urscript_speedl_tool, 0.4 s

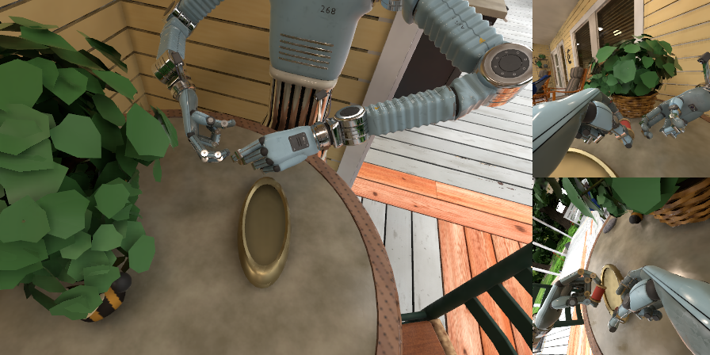R -65 508 574, 99 8 -10, -13 57 -81, 60, tips 16 50 128, 25 127 127, 6 127 127, -10 63 72, -21 60 63. L -7 494 501, -51 76 40, 78 22 59, 16, tips 17 -61 128, 16 -117 127, 7 -69 80, -10 -65 58, -22 -62 51. Camera 1372, 5 75 66, 100 -7 0

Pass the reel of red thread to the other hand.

speedl(in_tool([0.027, 0.012, 0.049, 0.15, 0.14, 0.07]), a=5) # right
rq_move(112) # right
set_thumb([0.000, 0.000, 0.000]) # right
set_index([0.000, 0.000, 0.000]) # right
set_middle([0.000, 0.000, 0.000]) # right
set_ring([0.000, 0.000, 0.000]) # right
set_little([0.000, 0.000, 0.000]) # right
speedl(in_tool([0.077, 0.106, -0.037, -0.36, 0.17, 0.46]), a=5) # left
rq_move(252) # left
set_thumb([0.000, 0.000, 0.000]) # left
set_index([0.000, 0.000, 0.000]) # left
set_middle([0.000, 0.000, 0.000]) # left
set_ring([0.000, 0.000, 0.000]) # left
set_little([0.000, 0.000, 0.000]) # left
